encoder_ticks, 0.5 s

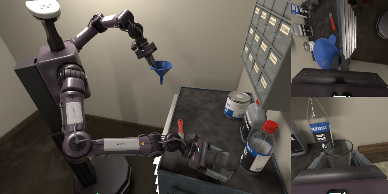R joints -30 64 16 87 17 -36 -107, 490 -743 56, 61 -75 -24, -77 -63 0, 95. L joints 121 -6 -91 71 -69 18 -149, 497 -209 267, 26 -38 -89, -50 73 -46, 8. Torso joints 781. Camera 117 -932 636, 32 75 -57, 89 -45 -9
1708,2771,2228,3039,2239,1637,830,95,3420,1981,1017,2861,1260,2252,352,8,781

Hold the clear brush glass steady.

1749,2781,2186,3008,2245,1642,835,55,3420,1981,1017,2861,1260,2252,352,5,781
